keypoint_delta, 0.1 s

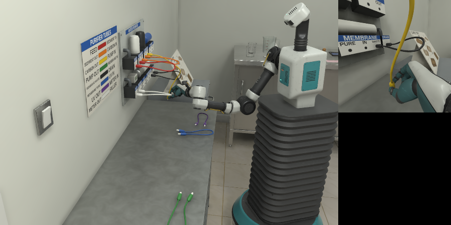R 5 744 1960, -77 61 17, -9 -37 92, 1, tips 15 36 123, 16 60 124, 6 45 63, -10 42 56, -22 41 51. Base. Camera 1668, 0 40 92, 100 0 0

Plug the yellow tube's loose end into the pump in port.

R520453499500501499499503490t505533484i506467482m500500500r500500500l500500500 B500500500
